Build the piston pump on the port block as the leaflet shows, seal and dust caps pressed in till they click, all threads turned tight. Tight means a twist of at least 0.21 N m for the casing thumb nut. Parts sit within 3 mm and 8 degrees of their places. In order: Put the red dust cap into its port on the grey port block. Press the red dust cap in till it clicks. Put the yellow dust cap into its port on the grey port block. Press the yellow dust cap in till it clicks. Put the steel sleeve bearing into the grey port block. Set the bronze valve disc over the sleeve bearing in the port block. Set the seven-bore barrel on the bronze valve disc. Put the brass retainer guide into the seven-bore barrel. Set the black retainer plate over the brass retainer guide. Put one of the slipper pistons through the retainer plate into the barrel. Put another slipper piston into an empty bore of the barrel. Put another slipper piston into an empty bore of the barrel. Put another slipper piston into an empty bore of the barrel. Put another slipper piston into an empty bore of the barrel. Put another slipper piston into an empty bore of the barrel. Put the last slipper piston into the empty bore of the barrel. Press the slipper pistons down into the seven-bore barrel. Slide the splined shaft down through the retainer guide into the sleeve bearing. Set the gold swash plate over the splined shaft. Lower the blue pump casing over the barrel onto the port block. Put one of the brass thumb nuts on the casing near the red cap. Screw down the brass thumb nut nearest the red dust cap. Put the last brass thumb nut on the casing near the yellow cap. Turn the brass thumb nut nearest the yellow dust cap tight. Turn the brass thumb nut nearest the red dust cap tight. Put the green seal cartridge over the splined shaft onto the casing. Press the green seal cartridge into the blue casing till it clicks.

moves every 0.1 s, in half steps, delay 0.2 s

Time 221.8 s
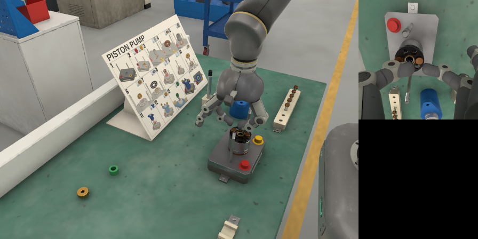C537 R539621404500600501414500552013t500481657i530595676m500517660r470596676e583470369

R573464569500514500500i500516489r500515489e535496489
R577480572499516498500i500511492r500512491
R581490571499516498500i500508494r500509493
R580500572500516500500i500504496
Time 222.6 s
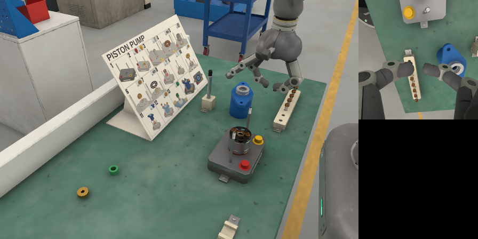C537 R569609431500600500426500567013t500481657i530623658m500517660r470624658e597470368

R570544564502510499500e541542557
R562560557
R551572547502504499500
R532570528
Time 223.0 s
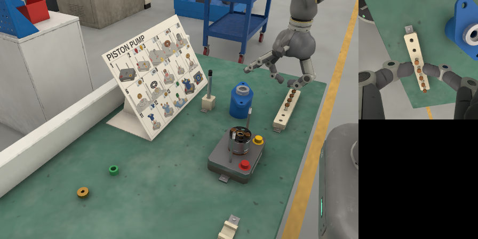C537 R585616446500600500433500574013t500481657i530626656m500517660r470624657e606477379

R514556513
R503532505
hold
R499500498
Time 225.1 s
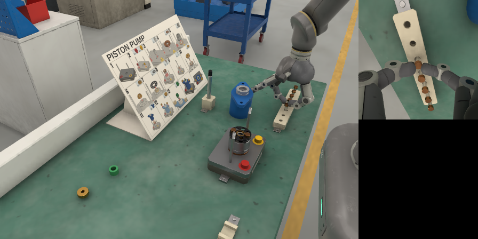C537 R594640454500600500434500575008t500484658i530625657m500515661r470624657e611492396

R500498500t500504496i500492507m500490493r500493506
R500482500i500492506m500491495r500492506
R499462498t500507497i500492506m500490495r500492506
R496446497i500492506r500492506
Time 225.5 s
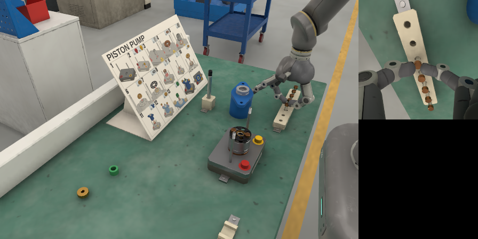C537 R594639454500600500434500575007t500483658i530620661m500514660r470619662e611492396

R492438493i500492505r500492505
R479426479500498500500i500492505r500492505e493456451
R464416465500496500500i500492505r500492505
R453418453500492500500t500506496i500492505r500492505
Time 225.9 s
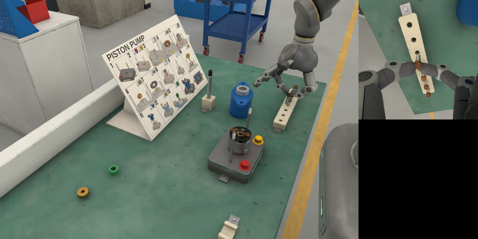C537 R592627453500600500434500575007t500484658i530609669m500514660r470609669e610486390

R442426445498490501500i500492504r500492504
R437436441498488501500
R434444439497486499500
R431450433497484499500i500496502r500496502
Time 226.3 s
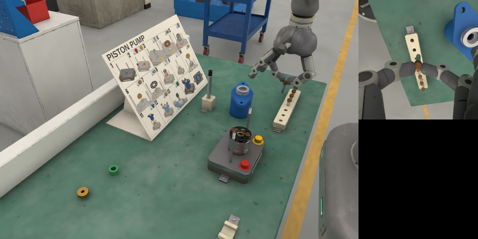C537 R581610442500600501429499570007t500484658i530599674m500514660r470599674e604474375

R427458431498482501500
R424468430500482500500
R422478427498484501500
R421494425498484501500
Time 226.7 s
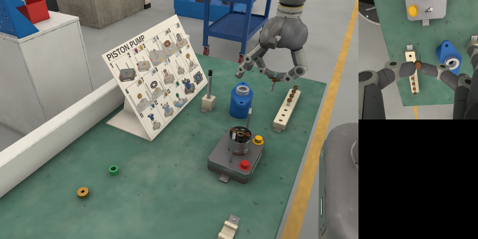C537 R566600427500600501421500561007t500484658i530595676m500514660r470595676e595466360

R424514430498486501500
R435542442498492501500e495506519
R449564453e503514551
R471568473e503520563
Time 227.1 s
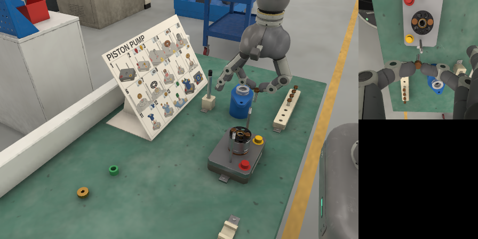C537 R550600412501600501414500552007t500484658i530595677m500514660r470594677e588463350

R486558487e501518559
R495534496
hold
hold
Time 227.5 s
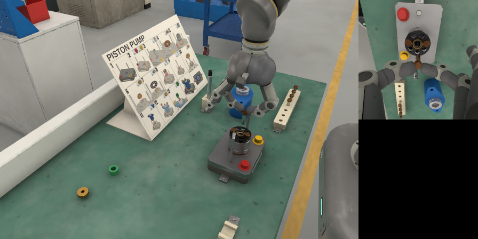C537 R544614406501600500414500552007t500484658i530595677m500514660r470594677e588467362

hold
R503514501502498499500
R504528500503498496500
R502530499
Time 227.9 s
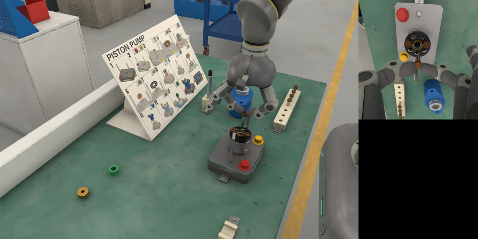C537 R544614406500600501414500551007t500484658i530595677m500514660r470594677e588467363

R500526500
R502524499
R500524500500500500500
R500526500
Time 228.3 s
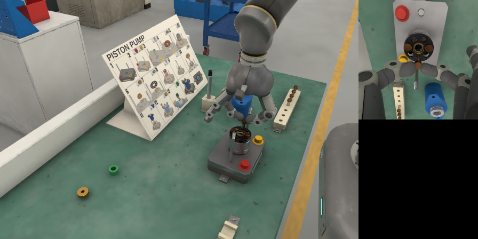C537 R545621406502600501414501551007t500484658i530595677m500514660r470594677e586470369

R500526500
R500518500
hold
hold
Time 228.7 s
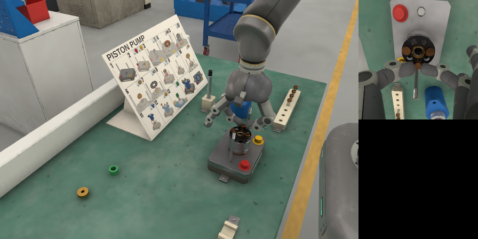C537 R545625406502600501414501551007t500483658i530595677m500514660r470594677e584472373

hold
R500500500
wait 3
R500500500
hold
hold
Rt500507496m500491496
Rt500505497m500494497
R500502500t500501499m500498499
Rt500499500m500501500
Rt500497500m500502500
Rt500497500m500503500
Rt500497500
Rt500499500i500510495m500502500r500510495
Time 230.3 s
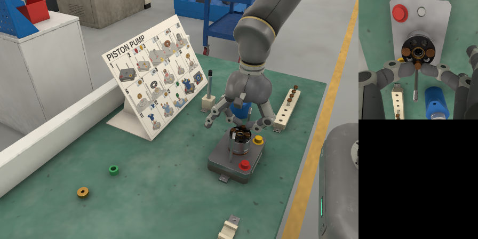C537 R545626406502600501414501551010t500482658i530595677m500515660r470594677e584472374

Ri500517491r500517491
Ri500521487r500523486
Ri500518487r500519487
R501494502i500512491
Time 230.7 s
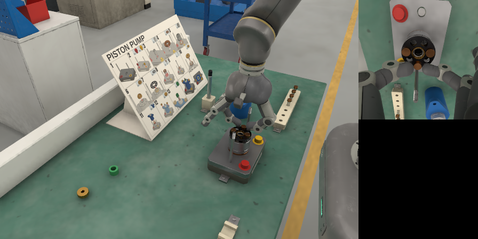C537 R545626406502600501414501551014t500480658i530607671m500517660r470607671e584472374

R503472501i500508493r500507494
R507448505i500505496r500504496
R522430520500502500500
R537422537i500504496r500503497
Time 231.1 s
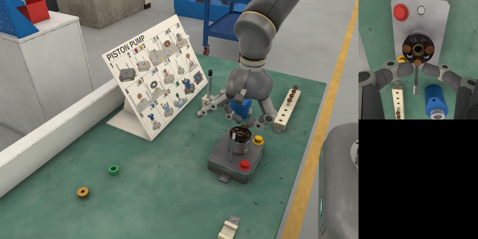C537 R545622406502600501414501551014t500480658i530622659m500517660r470622659e585471372

R550434552498502501500i500502498r500505496
R560450562498504501500
R569466569497506499500i500503497r500503497
R572478572499506498500
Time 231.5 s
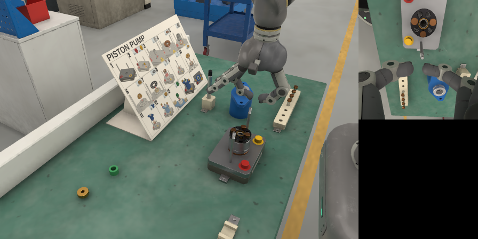C537 R554606415501600501415500552014t500480658i530622659m500517660r470623658e590465359

R572490572500506500500e535514531
R572498572500506500500
R571508573500506500500
R571518573500504500500
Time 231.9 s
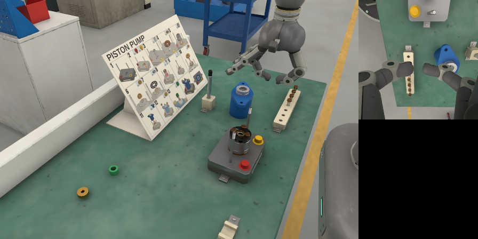C537 R569602431501600500417500556014t500480658i530622659m500517660r470625657e596467362

R570530571502504499500
R568538568503504501500
R562550562503504501500
R556562556e539550561
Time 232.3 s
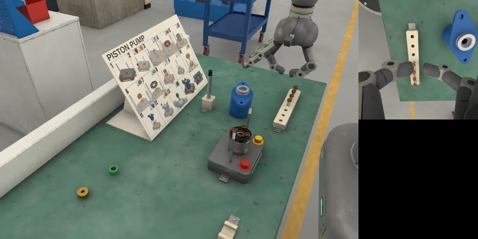C537 R585607447500600500419500559014t500480658i530622659m500517660r470625657e604473373

R544576546e534554561
R531582535502500499500e525554557
R515572519
R507554508
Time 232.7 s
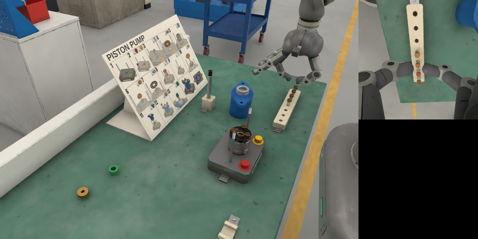C537 R596622458500600500420500560014t500480658i530622659m500517660r470625657e613484386

R501528502
hold
R497500499
hold
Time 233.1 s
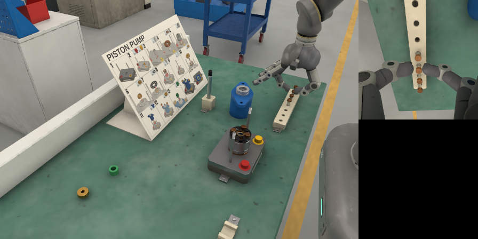C537 R598632461500600500420500560014t500480658i530622659m500517660r470625657e615491394

R500504500
R501520502
R502536503498500501500
R502538503
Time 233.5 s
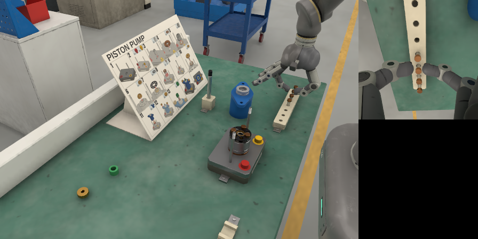C537 R598633461500600501420500560014t500480658i530622659m500517660r470625657e615491394

R501530502
R500516500
hold
hold
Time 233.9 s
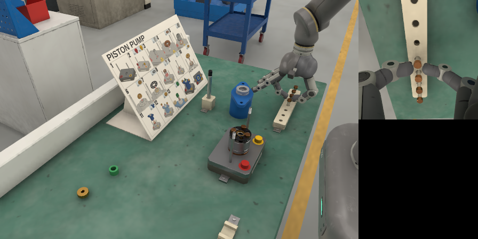C537 R598640461500600499420500560014t500480658i530622659m500517660r470625657e615496398

Rt500501500i500502498
Rt500505500m500495500
hold
Rt500505500i500503497
Rt500499500m500499500
Rt500501498i500503498m500496497r500498502
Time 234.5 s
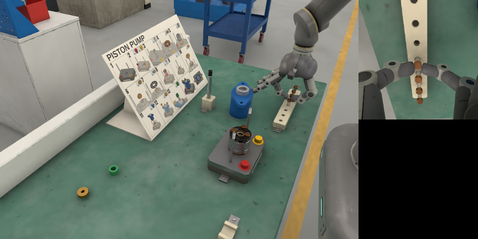C537 R598640461500600500420500560008t500483658i530621660m500514660r470625657e615496398

Rt500503497i500499501m500492496r500493506
Rt500506496i500494505m500491495r500493506
Ri500492506r500492506
R500488500i500491507m500491495r500492506
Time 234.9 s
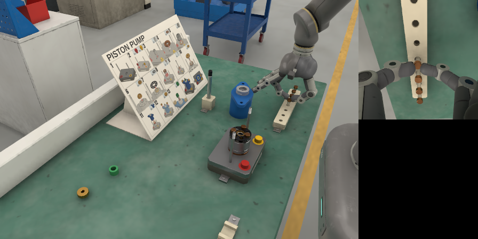C537 R598640461500600500420500560008t500483658i530622660m500513660r470623659e615496398

R499470498i500493505r500492506
R496454497i500492505r500492505
R495444496i500494504r500492505
R485432485i500494504r500492505
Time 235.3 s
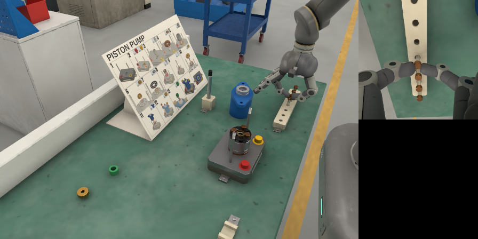C537 R598637461500600500420500560007t500483658i530612667m500513660r470613666e615495397

R469422469i500494503r500492505
R453420457500498500500i500497502r500492504e479446443
R444428449i500498501
R440438442498498501500i500497501r500496502
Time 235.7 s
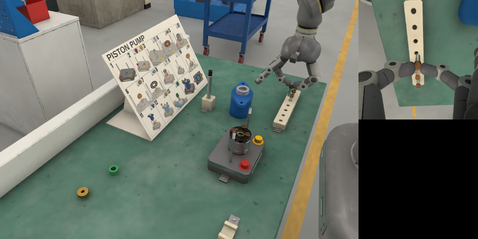C537 R594623458500600500420500560007t500483658i530604672m500513660r470603672e612485388

R434444439498496501500i500499501r500496502
R430450436498494501500i500498501
R429456434
R428462433497496499500i500501499
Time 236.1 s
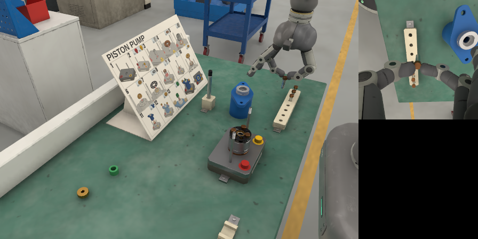C537 R581608445500600501418499558007t500483658i530601674m500513660r470597676e605474374

R424468430499494498500i500500499
R423478428500494500500i500499500
R423486428498494501500i500497501
R424498430i500495502
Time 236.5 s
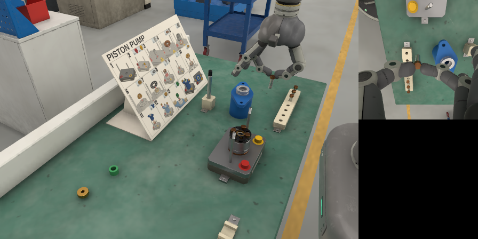C537 R565599430501600501416500555007t500483658i530601674m500513660r470595676e595466360

R425512432498498501500e481494483
R431532438e490502510
R444556449498498501500
R461568467
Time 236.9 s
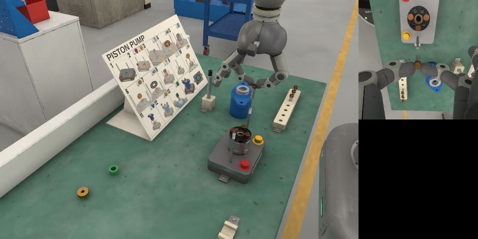C537 R549599415501600501415500552007t500483658i530596676m500513660r470595677e588464352

R480562484
R493542492
hold
hold
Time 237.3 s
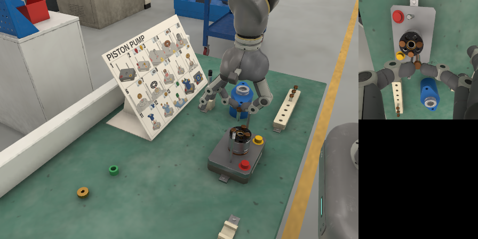C537 R540612407501600500414501552007t500483658i530595676m500513660r470595677e586467364

hold
R500500500
R500504500
R503514501
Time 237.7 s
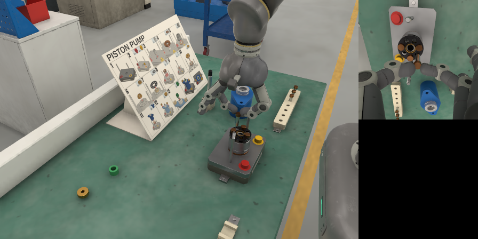C537 R540614406500600500414500551007t500483658i530595676m500513660r470595677e586468365

R504524503
R503526501
R500526500
R500524500
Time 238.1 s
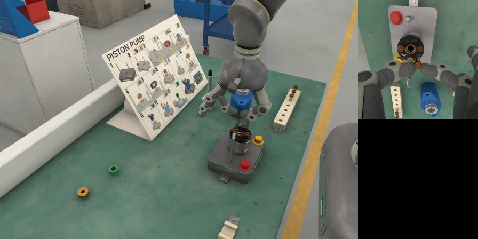C537 R540617407500600500414500551007t500483658i530595676m500513660r470595677e586469368

R500524500
R500526500
R500524500
R500514500
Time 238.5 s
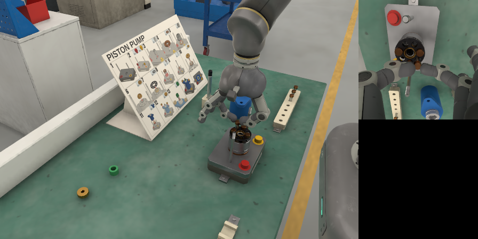C537 R540622407500600500414500551007t500483658i530595676m500513660r470595677e584471373

hold
hold
Rt500504498m500493497
Rt500501499m500498499
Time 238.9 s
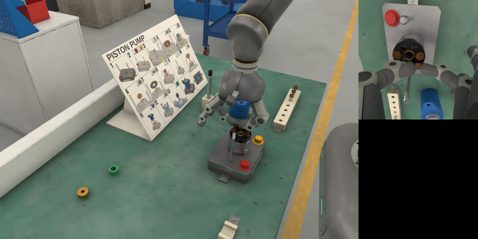C537 R540625407501600500414500551008t500483657i530595676m500514660r470595677e583473375

R500502500t500499500m500501500
R502496499t500497500m500502500
R504474503m500503500
R508446507i500507497r500507497
R524430523i500515492m500502500r500516491
R544428542i500517490r500520488e536478445
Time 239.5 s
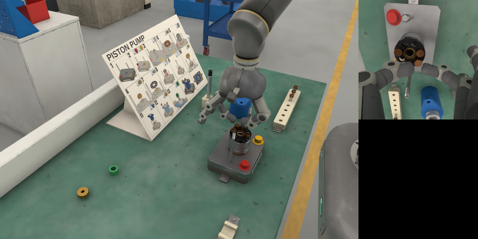C537 R540621407500600500414500551012t500481657i530595676m500516659r470595676e584472373

R561440560i500516490r500519487e536488466
R570458571t500500501i500514490r500514489e532496487
R574474575500500500500i500511491r500509493e532504507
R577486576i500507494r500506495
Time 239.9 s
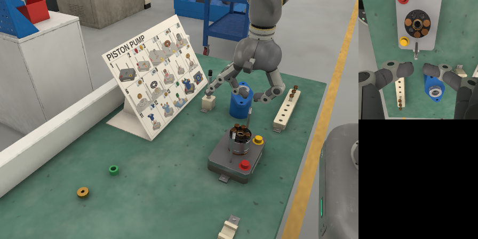C537 R551607417500600500414500551014t500480657i530615665m500517660r470617664e591467362

R580496577
R579504575i500502498
R577512576
R576518574
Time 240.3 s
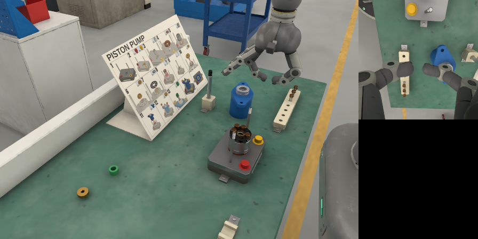C537 R568604434500600500414500551014t500480658i530624658m500517660r470624657e598469366

R576526574e544536551
R575532573
R571542570
R565550567
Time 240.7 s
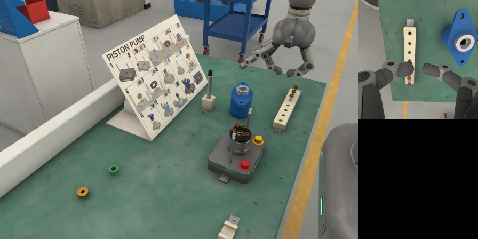C537 R584609450500600500414500551014t500480658i530624657m500517660r470624657e607476377

R558564559
R551574550
R532570533
R514558517e515538531
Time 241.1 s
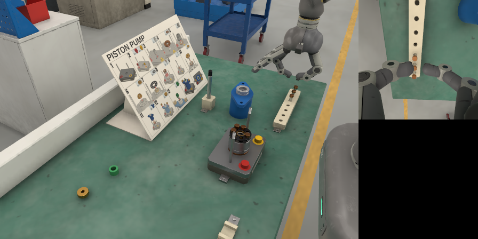C537 R599622464500600500414500551014t500480658i530624657m500517660r470624657e615487389

R503532505
hold
R497498499
hold
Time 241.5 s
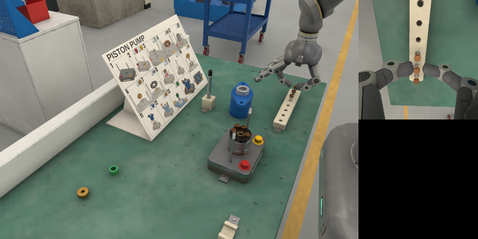C537 R602632468500600500414500551014t500480658i530624657m500517660r470624657e619496397

hold
R500500500
R501510502
R504528503498500501500
R505538504
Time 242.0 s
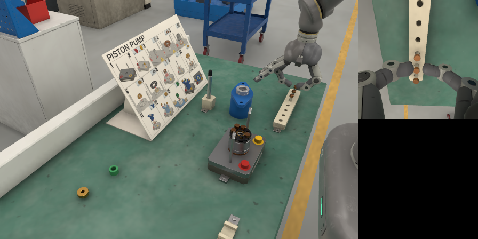C537 R602632468500600501414500551014t500480658i530624657m500517660r470624657e619496397

R502538503
R499526498
hold
hold
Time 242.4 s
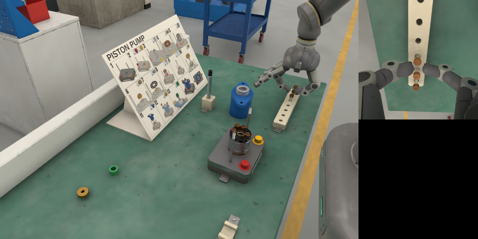C537 R603639469500600500414500551014t500480658i530624657m500517660r470624657e619500400

R500500500
R500500500
Rt500505500m500496501
hold
Rt500505500m500495500
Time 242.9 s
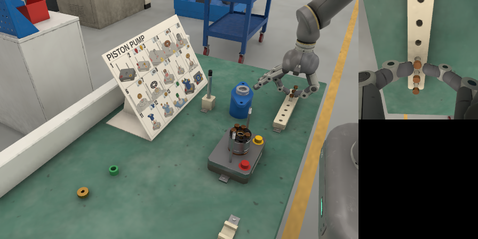C537 R602640469500600500414500551014t500480658i530624657m500517660r470624657e619501401

Rt500504500m500495500
Rt500500499m500497498
Rt500502497i500497503m500494496r500495504
Rt500505496i500494505m500490494r500493506
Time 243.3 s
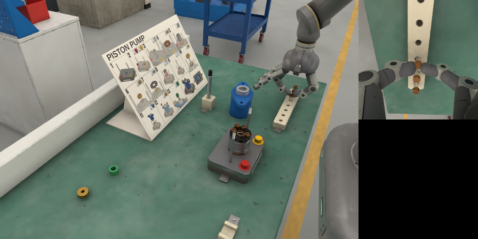C537 R602640468500600500414500551007t500484659i530624657m500514661r470624657e619501401

Rt500506496i500492506r500492506
R500490500t500507496i500492506r500492506
R500470500i500492506r500492506
R499452498i500492505r500492505
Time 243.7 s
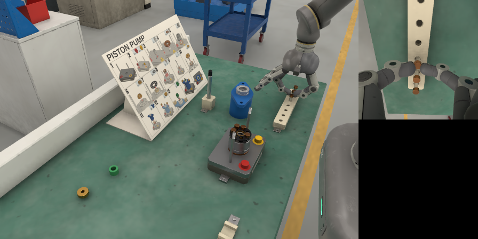C537 R602640468500600500414500551007t500483658i530618662m500513660r470617663e619501401

R497440495i500492505r500492505
R489430485i500492505r500492505
R474418471i500493504r500492505e489446451
R457416453i500493504r500492505
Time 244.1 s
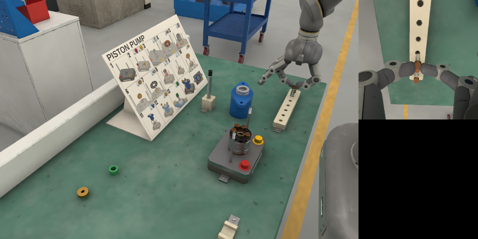C537 R602629468500600500414500551007t500483658i530608669m500513660r470607669e618495396

R450424439i500493504r500492504
R441436432e449438437
R438446430i500494503e445444435
R433454425r500498501
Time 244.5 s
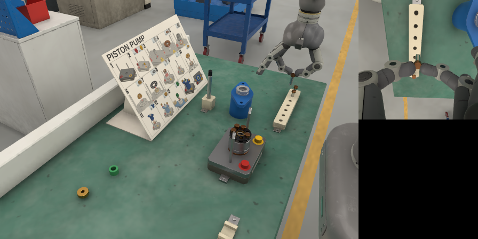C537 R593612457500600501414500551007t500483658i530600674m500513660r470598675e614482384

R433462421
R432470419
R429478418
R429484418
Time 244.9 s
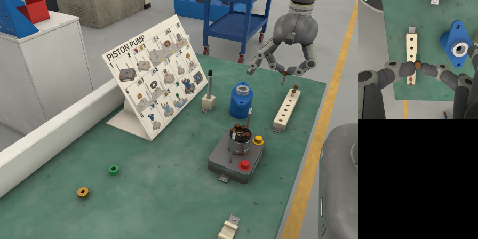C537 R578602440500600501414500551007t500483658i530595676m500513660r470595676e602471369

R428490417
R428500417
R429510418500500500500
R434526423
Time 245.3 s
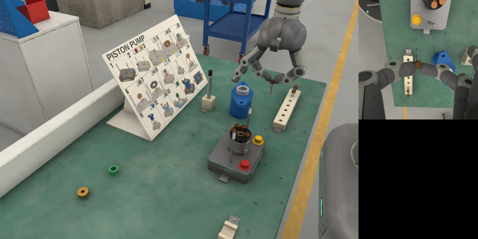C537 R563599422500600501414500551007t500483658i530595676m500513660r470595676e592465355

R438546430
R455556448e501510543
R473560469
R489544488
